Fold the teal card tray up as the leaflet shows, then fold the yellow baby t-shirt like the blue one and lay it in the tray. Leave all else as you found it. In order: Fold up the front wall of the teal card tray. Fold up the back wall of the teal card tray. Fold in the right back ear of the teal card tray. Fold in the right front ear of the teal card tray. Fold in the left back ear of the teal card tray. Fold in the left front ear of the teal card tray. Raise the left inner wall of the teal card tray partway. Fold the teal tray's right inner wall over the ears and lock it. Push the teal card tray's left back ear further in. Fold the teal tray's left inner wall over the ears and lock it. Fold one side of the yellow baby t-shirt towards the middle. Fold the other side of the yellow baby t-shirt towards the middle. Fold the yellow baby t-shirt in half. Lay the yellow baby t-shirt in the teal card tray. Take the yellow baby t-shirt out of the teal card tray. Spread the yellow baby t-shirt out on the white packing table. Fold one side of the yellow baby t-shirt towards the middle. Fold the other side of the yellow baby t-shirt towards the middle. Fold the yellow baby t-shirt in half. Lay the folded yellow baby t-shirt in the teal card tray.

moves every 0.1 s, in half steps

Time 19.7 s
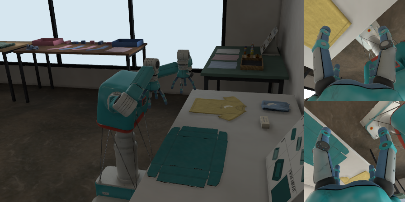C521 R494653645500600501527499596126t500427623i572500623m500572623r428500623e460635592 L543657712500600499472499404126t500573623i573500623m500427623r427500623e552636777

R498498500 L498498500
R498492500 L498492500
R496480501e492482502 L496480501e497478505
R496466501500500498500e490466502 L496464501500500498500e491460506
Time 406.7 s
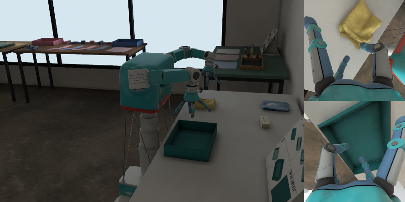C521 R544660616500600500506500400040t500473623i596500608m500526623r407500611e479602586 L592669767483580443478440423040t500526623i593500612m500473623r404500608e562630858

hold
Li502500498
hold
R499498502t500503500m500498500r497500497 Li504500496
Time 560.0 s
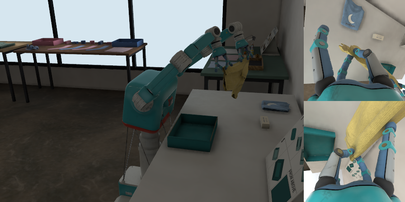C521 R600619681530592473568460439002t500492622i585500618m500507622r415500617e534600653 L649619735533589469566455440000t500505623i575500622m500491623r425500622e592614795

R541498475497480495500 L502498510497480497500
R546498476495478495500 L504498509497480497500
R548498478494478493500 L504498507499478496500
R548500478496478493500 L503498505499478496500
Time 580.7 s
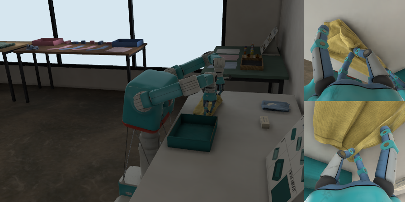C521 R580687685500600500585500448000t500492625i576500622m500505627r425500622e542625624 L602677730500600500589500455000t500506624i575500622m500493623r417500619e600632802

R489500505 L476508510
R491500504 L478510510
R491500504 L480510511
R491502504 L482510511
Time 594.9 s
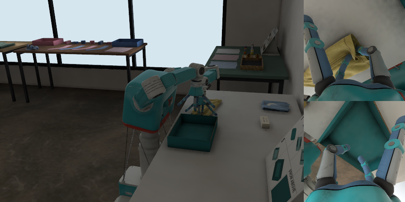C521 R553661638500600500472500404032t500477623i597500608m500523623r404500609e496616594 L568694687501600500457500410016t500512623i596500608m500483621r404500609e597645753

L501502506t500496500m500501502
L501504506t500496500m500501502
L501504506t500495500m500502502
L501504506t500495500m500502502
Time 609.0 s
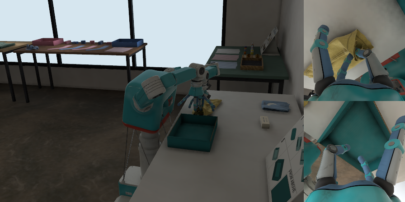C521 R553661637500600500472500404032t500477623i597500608m500523623r404500609e496616594 L569685690500600500457499410001t500505624i575500622m500491621r425500622e597641756

L493510498
L493510498
L493510498
L495510495
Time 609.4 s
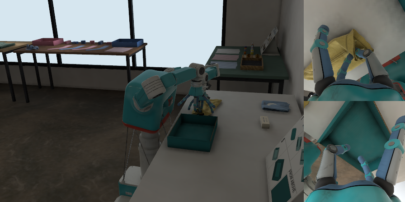C521 R553661638500600500472500404032t500477623i597500608m500523623r404500609e496616594 L568688689500600500457500410001t500505624i575500622m500491621r425500622e597643755

L495508495
L495508497
L496508499
L495506497
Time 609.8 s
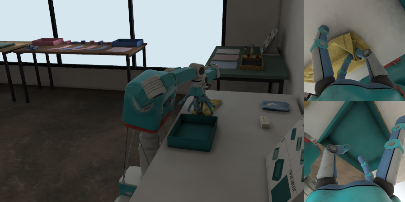C521 R553661638500600500472500404032t500477623i597500608m500523623r404500609e496616594 L567690689500600500457500410001t500505624i575500622m500491621r425500622e597644754

L496502499
hold
L498498500
hold
Lt500477483m500525481
L498498499t500485489i505500498m500518488r494500497
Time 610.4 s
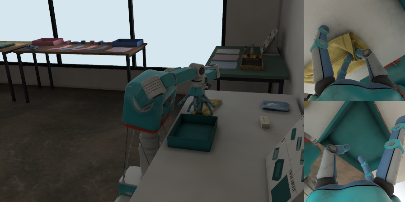C521 R553661638500600500472500404032t500477623i597500608m500523623r404500609e496616594 L567691688500600500457500410001t500505624i575500622m500491621r425500622e597644754

L497498497t500501496i512500494m500502497r486500492
L496498493t500513499i516500491m500490502r484500490
L496498491t500514500m500488503r486500491
L494498491t500513501i509500493m500487503r490500493
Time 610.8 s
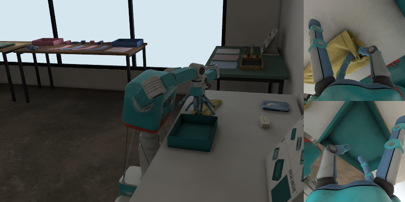C521 R553661638500600500472500404032t500477623i597500608m500523623r404500609e496616594 L566691687500600500457500410017t500516622i590500614m500485622r410500613e596645753

L493498489t500505501i506500495m500494502
L493498487i505500496m500498500
L492498485t500499500r499500499
L492498484m500501500
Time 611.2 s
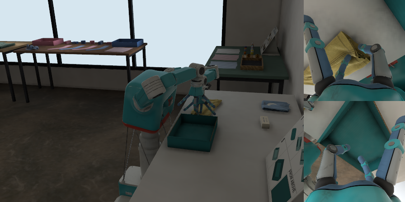C521 R553661638500600500472500404032t500477623i597500608m500523623r404500609e496616594 L565691684500600500457500410028t500521623i596500609m500480623r404500609e595644750

L489498482
L489498480
L489498480
L489494480
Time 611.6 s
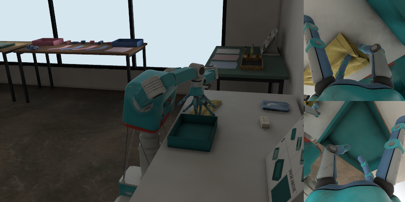C521 R553661638500600500472500404032t500477623i597500608m500523623r404500609e496616594 L563691680500600500457500410027t500520623i596500609m500480623r405500610e592644746

L487492481
L489488482
L490484486
L494480493
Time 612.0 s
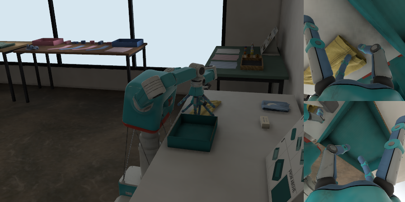C521 R553661638500600500472500404032t500477623i597500608m500523623r404500609e496616594 L561689676500600500457500410027t500520623i596500609m500480623r405500610e590643742

L498476499
L500470502
L500466502
L501464504
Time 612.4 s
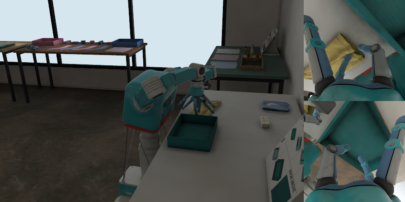C521 R553661638500600500472500404032t500477623i597500608m500523623r404500609e496616594 L561684676500600500457500410027t500520623i596500609m500480623r405500610e589640742

L501462504
L500474502
hold
L498498500
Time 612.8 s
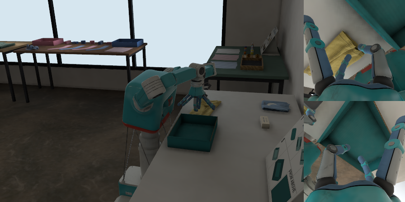C521 R553661638500600500472500404032t500477623i597500608m500523623r404500609e496616594 L562679676500600500457500410027t500520623i596500609m500480623r405500610e588638743

hold
L499500504t500504500m500496500
L505508513505502497500t500507500m500492500
L512520522511502495500t500507500
L511532520513502495500
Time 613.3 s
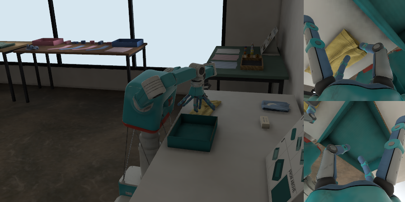C521 R553661638500600500472500404032t500477623i597500608m500523623r404500609e496616594 L563681679502600504456504410039t500526623i596500609m500474623r405500610e589638743

L507538513511502493500
L501540506
L499538502
L498524500
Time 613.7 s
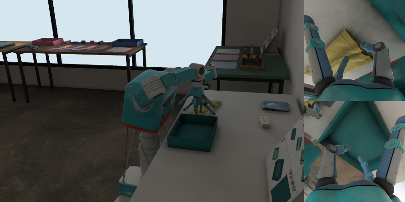C521 R553661638500600500472500404032t500477623i597500608m500523623r404500609e496616594 L564690681505600508456510411043t500528623i596500609m500472623r405500610e590642743

L498506500
hold
hold
hold
L498498500
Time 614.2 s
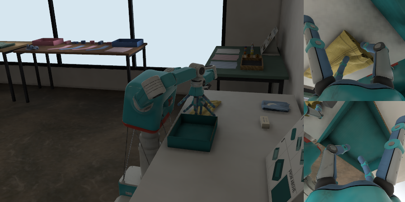C521 R553661638500600500472500404032t500477623i597500608m500523623r404500609e496616594 L564692681505600508456510411043t500528623i596500609m500472623r405500610e590643743

L498500500
L498504500
L499506502
L499506502
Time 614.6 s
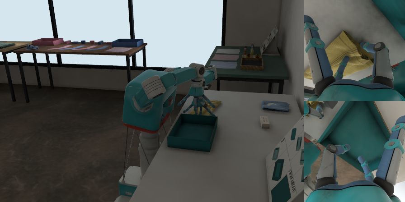C521 R553661638500600500472500404032t500477623i597500608m500523623r404500609e496616594 L564693681505600508456509411043t500528623i596500609m500472623r405500610e590643743

L500504502
L500504500
L500506500
L500506502
hold
hold
Lt500501501
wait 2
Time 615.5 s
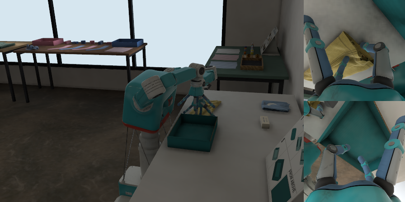C521 R553661638500600500472500404032t500477623i597500608m500523623r404500609e496616594 L564694681504600508456509411042t500527623i596500609m500472623r405500610e590644743

Lt500496501m500505500
L501506504
L502506508t500495500m500505500
L504504509t500495500m500505500
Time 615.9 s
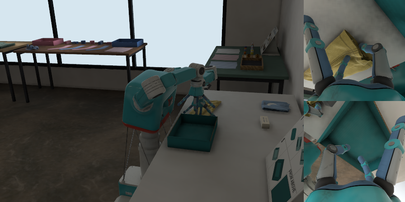C521 R553661638500600500472500404032t500477623i597500608m500523623r404500609e496616594 L564694681504600507456509411033t500523623i596500609m500477623r405500610e591644743

L504504507t500495500m500505500
L502504508t500496500m500504500
L502504508t500496500m500504500
L502504508t500496500m500504500
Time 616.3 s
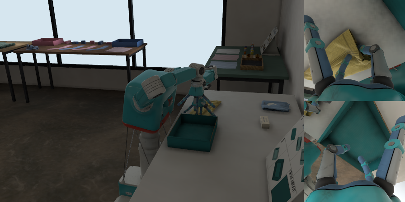C521 R553661638500600500472500404032t500477623i597500608m500523623r404500609e496616594 L565694682505600508456509411023t500518623i596500609m500482622r405500610e591644744

L502504508t500496501m500503501
L502504508t500496500m500503501
L502504508t500496500m500503501
L502504508t500495500m500503501
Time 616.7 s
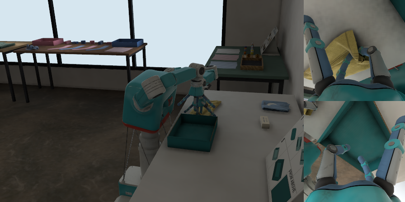C521 R553661638500600500472500404032t500477623i597500608m500523623r404500609e496616594 L566694684505600508456509411011t500512623i596500609m500488622r405500610e592644746

L501504506m500502501
L501504506t500495500m500502501
L502504508t500495500m500502501
Lt500494499m500502501
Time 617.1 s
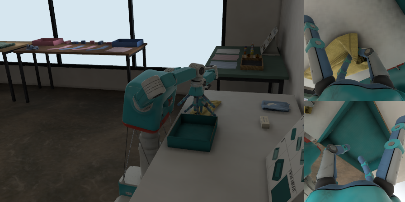C521 R553661638500600500472500404032t500477623i597500608m500523623r404500609e496616594 L566694685505600508456509411005t500509624i596500609m500490622r405500610e593644747

Lt500498499m500503501
Lt500495497m500502499
Lt500486492i499500501m500514492r501500500
Lt500478486i496500503m500524483r503500503
Lt500476483i494500505m500528478r505500504
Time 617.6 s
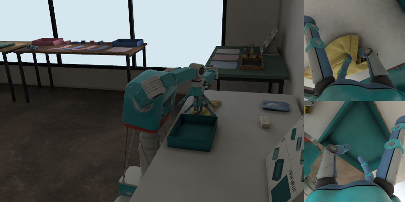C521 R553661638500600500472500404032t500477623i597500608m500523623r404500609e496616594 L566694685505600508456509411002t500507624i593500611m500492622r408500612e593644747

Li495500504r505500504
Li495500504m500527479r505500504
L500500502i495500504r505500504
L500488502499500502500i494500504
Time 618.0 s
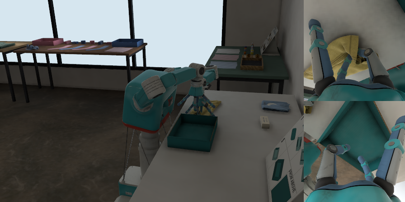C521 R553661638500600500472500404032t500477623i597500608m500523623r404500609e496616594 L566693685504600508455509411002t500507623i587500616m500492621r413500617e593644747

L501474504495500503500i497500502
L501466506493500504500i498500501
L502462508491500504500i498500501
L503460512489500505500i497500502
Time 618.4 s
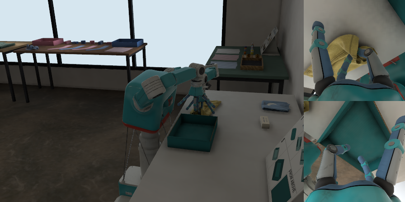C521 R553661638500600500472500404032t500477623i597500608m500523623r404500609e496616594 L567687686501600502455502411002t500507623i584500618m500492621r415500617e595642750

L506458515485500508500i496500502
L507458519484500508500
L506462517485500508500
L503476512491500504500i498500501
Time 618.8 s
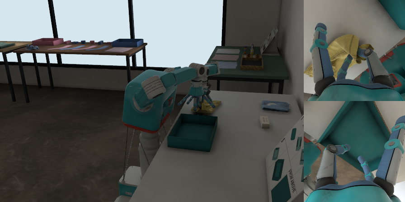C521 R553661638500600500472500404032t500477623i597500608m500523623r404500609e496616594 L568679690496600491455490411002t500507624i580500620m500492621r415500617e598640759

Li497500501
hold
Li497500501
Li498500501
hold
L501492504498500500500
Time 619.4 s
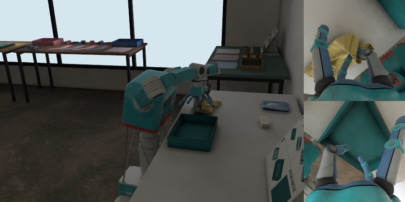C521 R553661638500600500472500404032t500477623i597500608m500523623r404500609e496616594 L568679690496599490455489411002t500507624i576500622m500492621r415500617e599640760

L506476515491500504500
L511464526484500508500
L513460534482500511500
L516464537482500511500
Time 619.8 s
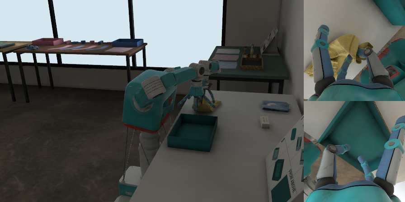C521 R553661638500600500472500404032t500477623i597500608m500523623r404500609e496616594 L571672695490597479456477413002t500508624i575500622m500493621r415500617e601641769

L516468539482500509500
L517472541482500509500m500526480
L517478541482500511500
L519482543482500511500
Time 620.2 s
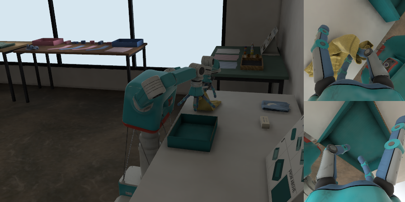C521 R553661638500600500472500404032t500477623i597500608m500523623r404500609e496616594 L575666704483592466458462417001t500508624i575500622m500493620r415500617e604644783

L519484545482500509500
L518486547482500509500
L518490547480500511500
L520496547480500511500
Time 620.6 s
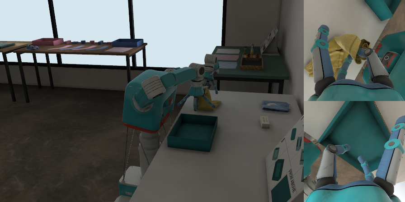C521 R553661638500600500472500404032t500477623i597500608m500523623r404500609e496616594 L579664713477585453462447424001t500508624i575500622m500494620r415500617e605651800

L520500547482500511500m500525481
L516502539485500508500
L507502521
L501500506
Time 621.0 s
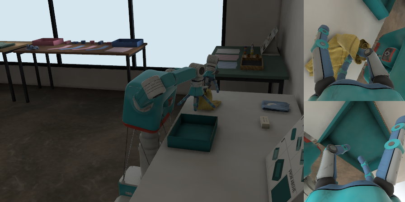C521 R553661638500600500472500404032t500477623i597500608m500523623r404500609e496616594 L582665720473580446464439429001t500508624i575500622m500494620r415500617e602657812

L500496500500500500500
hold
hold
hold
L498498500
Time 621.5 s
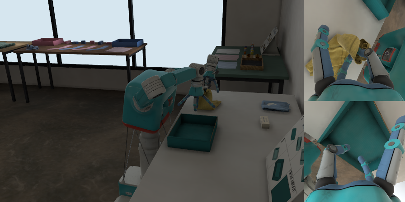C521 R553661638500600500472500404032t500477623i597500608m500523623r404500609e496616594 L582665720473580446464439429001t500508624i575500622m500494620r415500617e602657812

L499500504498500500500
L507504519491500504500
L516510537485500508500
L518514545484500508500
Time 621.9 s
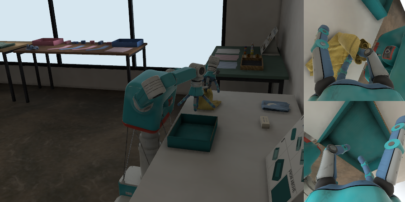C521 R553661638500600500472500404032t500477623i597500608m500523623r404500609e496616594 L584667725470574440467433434001t500508624i575500622m500494620r415500617e600660818

L517516543482500509500
L516518539484500510500
L516522539484500508500
L516524537484500508500
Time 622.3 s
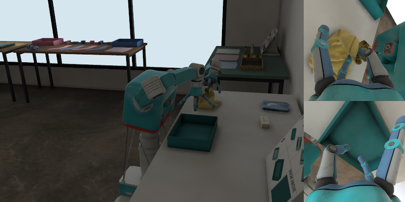C521 R553661638500600500472500404032t500477623i597500608m500523623r404500609e496616594 L588671733466564431471423443000t500508624i575500622m500494620r415500617e592669831

L515526535485500508500m500524482
L514526532487500507500
L511524528489500505500
L508522523491500504500
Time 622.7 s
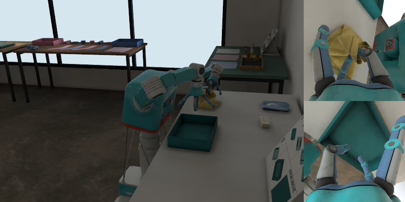C521 R553661638500600500472500404032t500477623i597500608m500523623r404500609e496616594 L591677740463556426475417450000t500508624i575500622m500495619r415500617e585675840

L507520521493500504500
L507518519493500504500
L506516517495500503500
L505514511497500503500
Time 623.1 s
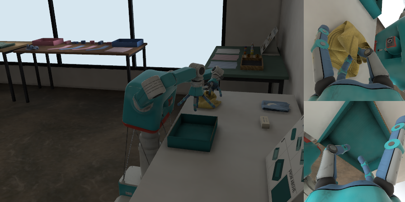C521 R553661638500600500472500404032t500477623i597500608m500523623r404500609e496616594 L593681743462552423477414454000t500508624i575500622m500495619r415500617e580679843

L502512510497500503500
L501508506
hold
hold
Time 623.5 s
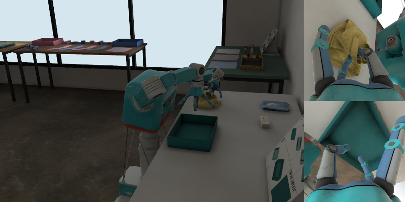C521 R553661638500600500472500404032t500477623i597500608m500523623r404500609e496616594 L593683744461550422478413455000t500508624i575500622m500495619r415500617e579681844

hold
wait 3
L504498499
L507500496
L509502494
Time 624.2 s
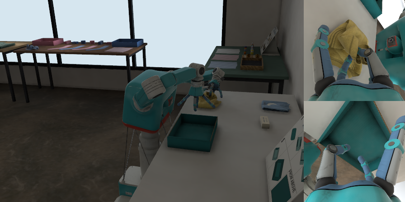C521 R553661638500600500472500404032t500477623i597500608m500523623r404500609e496616594 L594683744461550422478413455000t500508624i575500622m500495619r415500617e580681843

L509500496
L505498497
hold
hold
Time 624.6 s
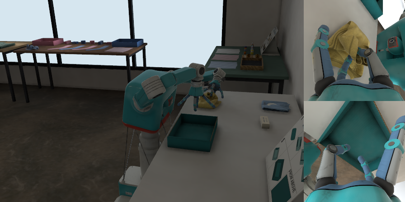C521 R553661638500600500472500404032t500477623i597500608m500523623r404500609e496616594 L596684743461550422478413455000t500508624i575500622m500495619r415500617e581682842

hold
L501498504501500498500
L501500506t500480486i504500498m500519487r498500499
L502500508503500497500t500493494i512500494m500505497r495500496
